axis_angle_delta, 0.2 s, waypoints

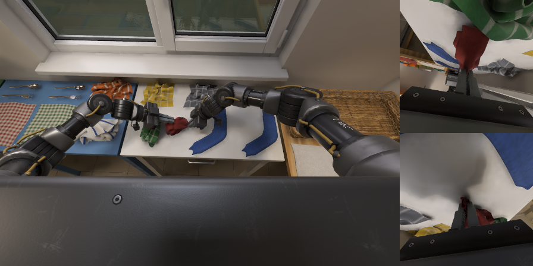R 511 48 815, 3 53 -85, -100 6 0, 7. L 492 134 889, 12 -81 -58, 99 15 0, 3. Base. Head 0 64. Camera 111 0 1539, 44 0 -90, 0 -100 0

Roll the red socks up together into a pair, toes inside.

right position: -0.1 0.0 1.4; rotation: -0.16 0.09 -0.98 0.3; gripper: 0.5
left position: 0.0 0.8 0.7; rotation: 0.00 -0.80 -0.60 1.2; gripper: 3.1
base: 0.0 0.0 0.0
